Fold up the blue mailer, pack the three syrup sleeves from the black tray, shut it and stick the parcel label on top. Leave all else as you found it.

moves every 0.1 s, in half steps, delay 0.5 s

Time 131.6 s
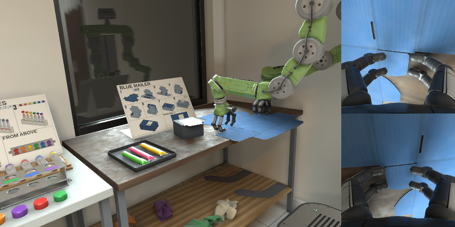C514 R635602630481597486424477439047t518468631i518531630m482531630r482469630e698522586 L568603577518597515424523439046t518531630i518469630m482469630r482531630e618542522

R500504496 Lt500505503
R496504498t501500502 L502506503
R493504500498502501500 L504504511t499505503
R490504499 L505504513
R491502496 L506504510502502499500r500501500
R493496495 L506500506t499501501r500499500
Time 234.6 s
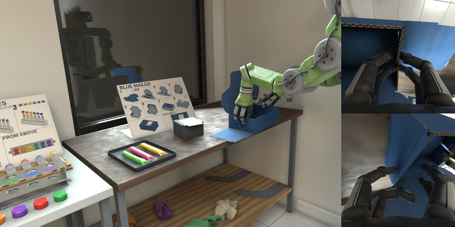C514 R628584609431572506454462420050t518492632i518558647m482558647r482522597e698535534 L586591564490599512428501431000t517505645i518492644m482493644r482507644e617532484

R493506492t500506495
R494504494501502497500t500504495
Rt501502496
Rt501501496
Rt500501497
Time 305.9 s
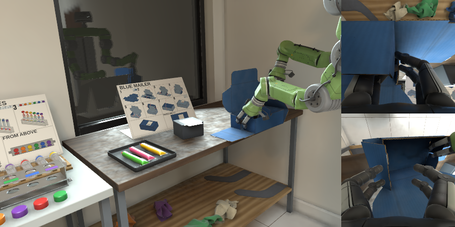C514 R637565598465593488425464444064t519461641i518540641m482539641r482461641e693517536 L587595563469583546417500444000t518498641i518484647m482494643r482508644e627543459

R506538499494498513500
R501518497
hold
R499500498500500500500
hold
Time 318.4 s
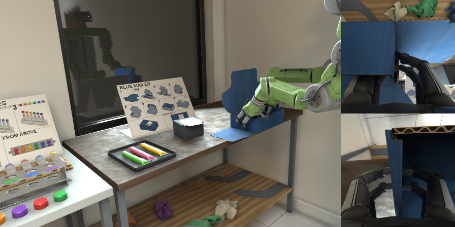C514 R636601601495600507419500441006t519489626i518511626m482511627r482489627e685528536 L587595562469583546417500444000t518497641i518484647m482494643r482508644e627543459

R514544488
R515546487
R515546487
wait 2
R512532489
R509520492
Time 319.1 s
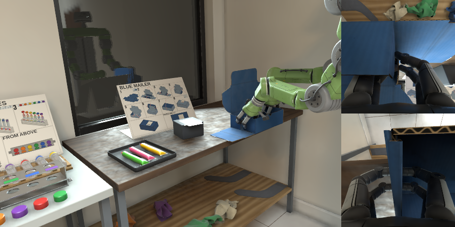C514 R636602601495600507419500441006t519489625i518511625m482511625r482489625e685528536 L587595562469583546417500444000t518497641i518484647m482494643r482508644e627543460

R504512495
R501506497
R499504498
hold
hold
Rt500505497i500490495m500490495r500511495
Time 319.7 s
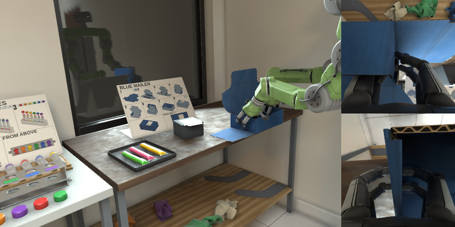C514 R636602601496600506419500441006t519489626i518511625m482511625r482489625e685528536 L587595562469583546417500444000t518497641i518484647m482494643r482508644e627543459

Rt500500499i500499500m500499500r500501500
Rt500499500i500501500m500501500r500499500
Rt500498500i500502500m500502500
Rt500498500i500503500m500503500r500498500
Rt500497500i500503500m500503500r500498500
Rt500496500i500504500m500504500r500496500
Ri500504500m500504500
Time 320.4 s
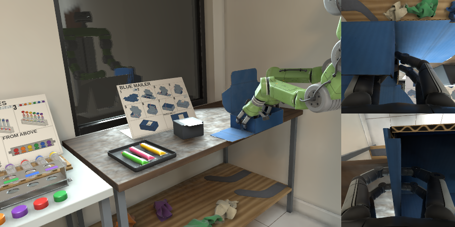C514 R636602601496600506419500441006t519488627i518510626m482510626r482488626e684528537 L587595562469583546417500444000t518497641i518484647m482494643r482508644e627543459

hold
Rm500502500r500500501
R502498499r500501500
hold
R499494498i500499500m500499500
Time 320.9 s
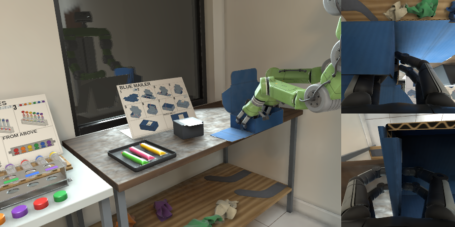C514 R636602601496600505419500441015t519484627i518515626m482515626r482485626e684528537 L587595563469583546417500444000t518497641i518484647m482494643r482508644e627543459

R499490498m500498500
R498488497i500498500
R498490497m500498500
R498492497i500498500
Ri500498500
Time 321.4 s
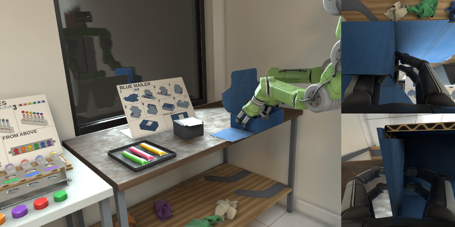C514 R636602601496600505419500441019t519482627i518518626m482518626r482484626e684528537 L587595563469583546417500444000t518497641i518484647m482494643r482508644e627543459

Rm500498499
Rt500501500r500502499
Ri500498499
R502498496500498507500t499504501i500494499m500494500r500506499
R505496493499496522500t499511497i500484493m500485494r500516493e529522483 Le499498503
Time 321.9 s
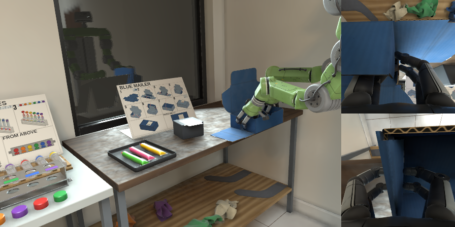C514 R635600601496600506419500441018t519482627i518516627m482516627r482483627e684527536 L587595563469583546417500444000t518497641i518484647m482494643r482508644e627543459

R507494489498494533500t499516492i500477487m500478487r500524486
R509492488499492538500i500481488m500481488
R509492488498492540500t500514493i500479488m500480488r500523486
R509494488498492540500m500480487
R507496492499492531500t501514494i500478486m500479485
R504498495500494516500i500476483m500478482r500524484
Ri500475482m500477480
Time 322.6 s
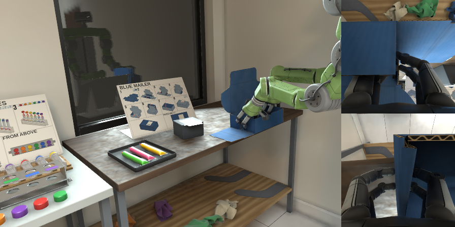C514 R636600600483598504421489439006t518488626i518510626m482510626r482488626e689531533 L587595563469583546417500444000t518498641i518484647m482494643r482508644e627543459

R501500497
Rt500511494i500474480m500477478
R502498499
hold
hold
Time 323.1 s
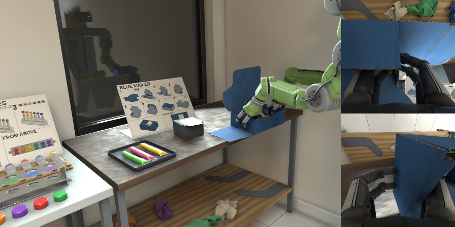C514 R637598598458591501430468436007t519490626i518513629m482511630r482488627e697534528 L587594562468583546417500444000t518498642i518484647m482494643r482508644e627543459

R501500497t499511496r500523485
R502502496
R502504496
R502506496
R502506496t500511494m500476477
R502504496
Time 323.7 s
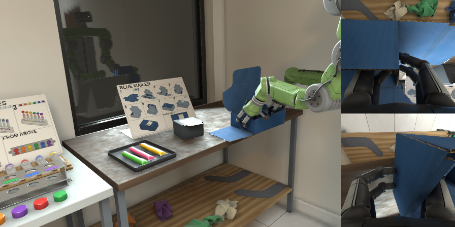C514 R637598598458591501430468436006t519490626i518513629m482511630r482488627e697534528 L587594563468583546417500444000t518498642i518484647m482494643r482508644e627543459

R502502496
hold
hold
R497500502498494501500
R492500507496492498500t501511495m500476476r499523486
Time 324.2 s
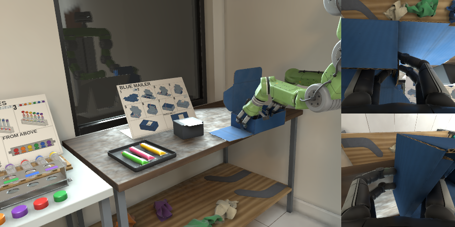C514 R638600598458591501429468437007t518490627i518513629m482510630r482488627e697535528 L587594563468583546417499444000t518498642i518484647m482494643r482508644e627543459

R489500513496490498500
R487498514497490495500
R489498513498490497500
R492498509497492499500
R498502504498494501500
R502506499t499511496i499475480m499476475r499522487
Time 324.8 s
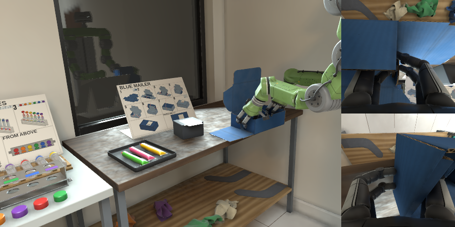C514 R637600599459591500430468436007t518490627i518513629m482510630r482488627e696534530 L587594562468583546417499444000t518498641i518484647m482494643r482508644e627543459

R502510496
R504512495
R504514495
hold
hold
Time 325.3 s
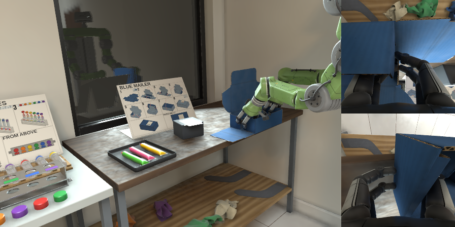C514 R635600602463593495432469433006t519490627i518512629m482510630r482488627e692531537 L587595563469583546417500444000t518497641i518484647m482494643r482508644e627543459

Lt500527505i500490498m500517479r500482479
Lt500525503i500506493m500526468r500472468
Ri499475481m499476475r499521489 Lt500512498i500518487m500532460r500466459
Lt500496495i500520489m500532468r500467467
Lt500520502i500478500m500494497r500506497
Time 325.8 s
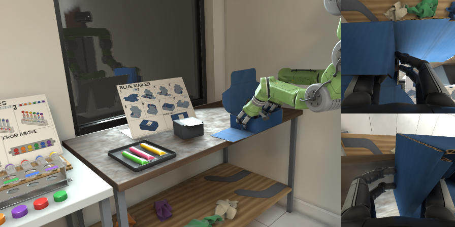C514 R635601602463593496432470433006t518490627i518512628m482510629r482488627e692531537 L587595562469583546417500444000t518497641i518484647m482494643r482508644e627543459

Lt500516497i500475495m500475494r500525494
Lt500511486i500477492m500472493r500528492
Li500493492m500477496r500523496
Rt500510497m499476475r499521489 Lt501500489i500499497m500495500r500505500
L500498500m500503503r500497503
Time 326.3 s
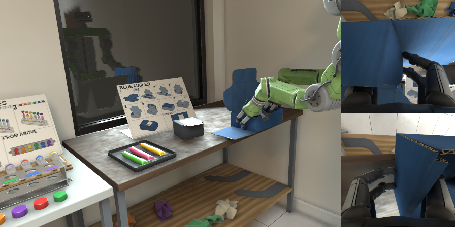C514 R635601602463593496432470433006t518490627i518512628m482510629r482488627e692531537 L587595562468583546417499444002t518515641i518497637m482494634r482506635e627543459

Ri499476483m499476474r499520488 L500482500498500497500t500501500m500506503r500494503
L500458500493500495500t500498502
L501438502489500493500t500497503m500502500
L500432504488500491500t500497503
Rt500511495i499477484m499477475r499521487 L509436516488500486500e484478548
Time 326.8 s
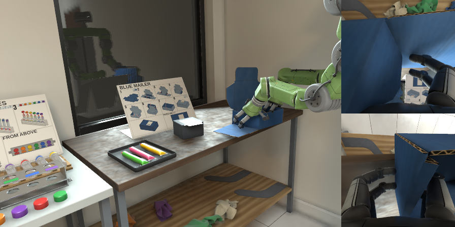C514 R635601602463593496433470432006t518490627i518511627m482510629r482489627e692531537 L587595562468583546417499444040t518529628i518473631m482469629r482531629e627543459

Ri499478485m499477476r499521487 L524446534486500480500
R504512491t500512494i499479486m499477476r499522487 L539460556488500475500
R508510486i499479486m499477476r499522487 L552474574489500472500
R511508482i499479486m499477476r499522486 L562486580492500470500
R512506481i499479486m499477476r499522486 L566490580495500468500
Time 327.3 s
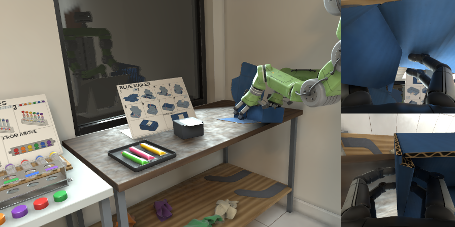C514 R635601602463593495433470432005t518489628i518510626m482510628r482488628e692531537 L587582563474588539417500444036t519526630i518474631m482474631r482526631e625539464

R511506482i499479486m499478476r499522485 L569494576501504469500
R508510486t501512493i499479487m499477476r499522486 L571496572507506468500r500499499
R504512491i499478486m499478477r499523485 L573498571512506468500
Ri499478486m499478477r499523485 L573500571512506468500
Ri499479487m499478477r499523485 L570504566510504473500
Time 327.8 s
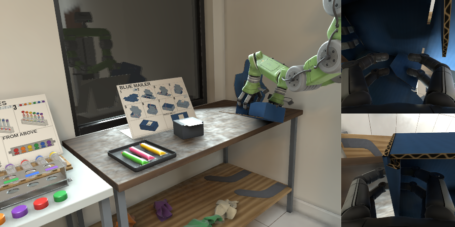C514 R636601601463593495433469433005t518489629i518510626m482509628r482488629e693532536 L600575580495595531419514443036t518526631i518474631m482474631r482527631e621529484

Rt499513492i499479487m499478477r499523485 L562506559510502481500
Ri499479487m499478477r499523485 L554508550508498486500
Ri499479487m499478477r499523485 L548508544504496491500r500500501
Ri499479488m499478478r499523485 L543508540501494495500
Ri499480488m499478478r499523485 L540506534502494496500
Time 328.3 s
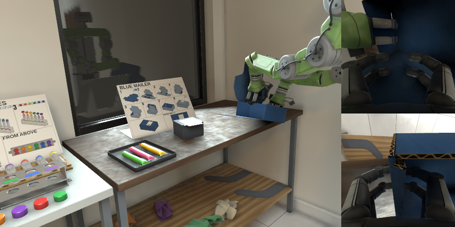C514 R636601600462593495433469433005t520489629i518510626m482509627r482488629e694533534 L620575599523591535424539448036t518526631i518474631m482474630r482526630e620520500

Ri499480488m499478478r499523485 L531506526503494498500
Rt500513491i499480488m499478477r499523484 L518504515
Ri499480488m499478477r499523484 L507500505
Ri499480489m499478478r499523485
Ri499480489m499478478r499523485
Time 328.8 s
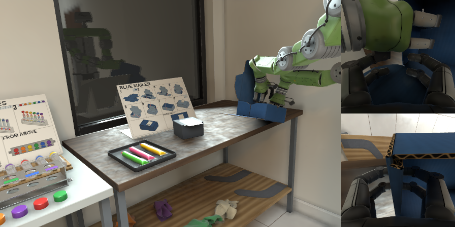C514 R636601600462593495433469433005t519489629i518510626m482509627r482488629e694532534 L633577612530587539430548447036t518526631i518474631m482474630r482526631e623512510

Ri499480489m499478478r499523484 L499498498
Ri499480489m499478478r499523484
R503512494500500500500t500510493i498484493m499481482r498518489
R504510495501500497500t500507496i498489497m499485486r498514493
R504508495502500496500t499505497i498492499m499487489r498511495
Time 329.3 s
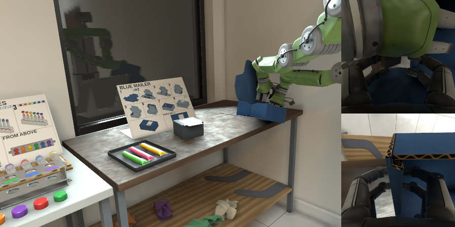C514 R636601600462593495433469432005t519489629i518510626m482509627r482488629e694533534 L637577615530586541431549446036t518526631i518474631m482474630r482526631e625509514

R504508495504500495500t499504498i498494500m499489491r498508496
Rt499502499i498495500m499491493r498506497
Rt500501499i498496499m499492494r498505498
Ri498497499m499493495r498504498
Ri498497499m499493496r498504499
Rt500501500i498498499m499494496r498503499
Rt500500501i498498500m499494497r498503500
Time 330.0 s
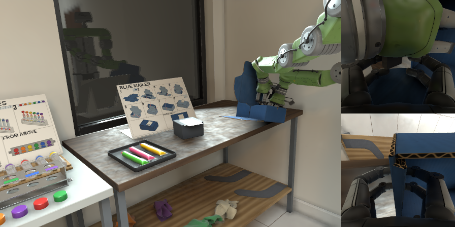C514 R636601600465593496433472432005t519489629i518510628m482510627r482489628e694533534 L637577615530586541431549446036t518526631i518474631m482474630r482526631e625509514

Ri498498500m499494497r498502500
Ri498497500m499495497r498502500
Rt500501499i498497499m499495497r498502499
Ri498497499m499495498r498503499 L502502499
Rt500501499i498497498m499494497r498503499 L502506499
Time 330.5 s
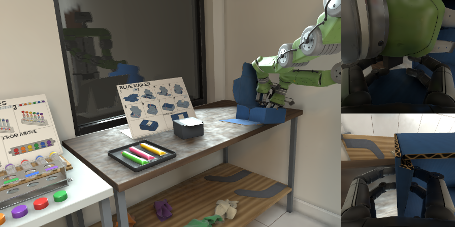C514 R637601600465594497433472432006t519489628i518511628m482511626r482489628e694533533 L637577615530586541431549446036t518526631i518474631m482474630r482526631e625509514

Ri498497499m499494498r498503500 L502510499
Ri498497499m499494498r498502500 L501514495
R501502497501502497500i498497499m499495498r498503500 L498514492t500501500
Ri498497498m499495497r498503499 L496514489
R500504496502500496500i498497498m499495498r498503499 L492514486t500504501
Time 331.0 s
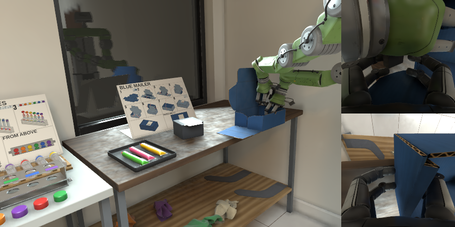C514 R637601600465594497433472431007t519488629i518511629m482511627r482488628e694533533 L637578615530586541431549446036t518526631i518474631m482474630r482526631e625509514

R497504495502500496500i498497498m499495498r498503499 L489512485t500505502
R497504495502500496500i498497498m499495498r498503499 L489512485
R497504495502500496500i498497498m499495498r498503499 L490510487t500506503
Ri498497498m498495498r498503499 L490510487t500506504
Ri498497498m498496498r498503499 Lt500507504
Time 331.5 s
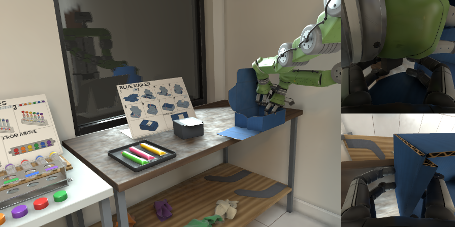C514 R637601600466594498432474432007t519488629i518511629m482511627r482488629e694533533 L637579615529586541431549446033t518523629i518474631m482474630r482526631e625509514

Ri498497498m498496498r498503499
Ri498497498m498496498r498503499 Lt500507504
Ri498497499m498496499r498503500
Ri498497499m498496499r498503500 L499512494t500507504
Rt500502499i498497498m498496499r498503499 L500518493t500507504
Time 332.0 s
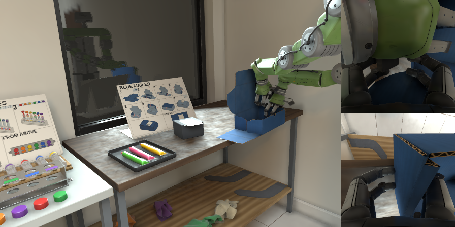C514 R637601599469595500431478431007t519488629i518511629m482511627r482488628e693533532 L635579613529586541431549446034t518524629i518474631m482474630r482526631e624512512

Ri498497498m498497499r498504499 L499526491
Ri498497498m498497499r498504499 L500534488t500508504
Ri498497498m498497499r498504499 L502538487t500509505
Ri498497498m498497499r498504499 L502540487t500511507
Ri498497498m498497499r498504499 L504540486t500512508r500501500
Ri498497498m498497499r498504499 Lt500514509
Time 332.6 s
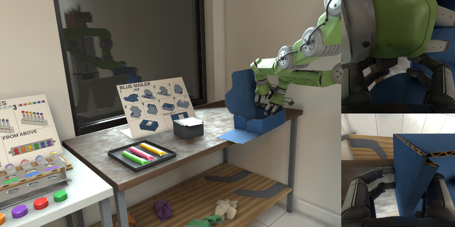C514 R637601599469595500431478431007t519487629i518511629m482511627r482487629e693533532 L634579613529586541431549446035t518525630i518474631m482474630r482526631e624512512

Ri497497498m498497499r497504499 Lt500515509
Ri497497498m498497498r497504499 Lt500517510r500503500
Ri497497498m498497498r497504499 Lt500518511
Ri497497498m498497498r497504499 L504542486t500519511r500503501
Ri497497498m498497499r497504499 L504550484t500520511
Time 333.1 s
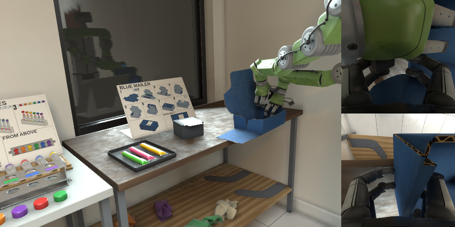C514 R636601599469595500431478431007t519487629i518511629m482511628r482487629e693533532 L634581613529586541431549446031t518521626i518474631m482474630r482524630e624512512

Ri497497498m498497499r497504499 L505560481t501522512
Ri497497498m498497499r497504499 L504568479
Ri497497498m498497498r497505498 L506572478t501524512
Ri497498498m498498498r497505498 Lr500503502
Ri497498498m498498498r497505498 L509558483t500528514r500505503
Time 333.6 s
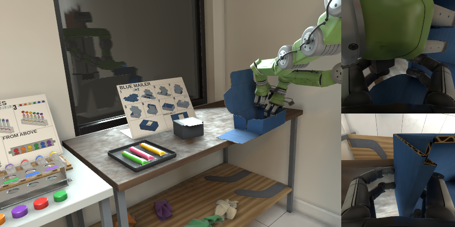C514 R636601599469595500431478431007t519487629i518511629m482511628r482487629e693533532 L634581613529587541431548446032t518521627i518474631m482474630r482526630e624511512

Ri497498498m498498498r497505498 L510536490t500529514
Ri497498498m498498498r497505498 L509526492t500530513
Ri497498499m498498499r497505499 L507528492t500529511
Ri497497499m498497499r497504499 Lt500527509r500499499
Ri497497499m498497499r497504499 Lt500525508r500498499
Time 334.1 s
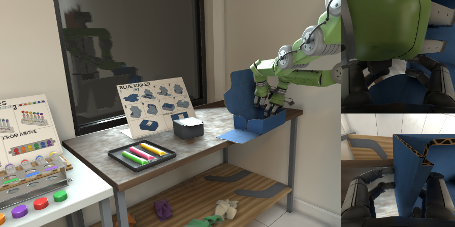C514 R636601599469595500431478431008t519487629i518510629m482510628r482486629e693533533 L633582612529587541431548446029t519519625i518474631m482474630r482524629e623511512

Ri497497498m498497498r497504499
Ri497497498m498497498r497504499 Lt500522506
Rt500501499i499498499m499498499r499502499
Rt500499500i500500501m500500501r500501500 L499538487t500521506
R498502497i500501500m500501500r500499500 L500536488t500520506
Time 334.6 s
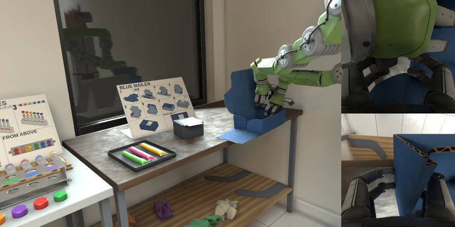C514 R637601599469595500431478431008t519488628i518511629m482511628r482487628e693533533 L634580613529587540431548446037t518527631i518474631m482474630r482528632e624511513

R498500497t500498500i500502500m500502500r500498500 Lt500519505
R499498498t500498500i500503500m500503500r500498500 L499536487
R497496499t500497500i500504500m500504500r500497500 L498538485t500517505
R498496501t500497500r500497500 L497546483t500517505
Rt500497501i500504501m500503501r500498501 L498556480t500517506
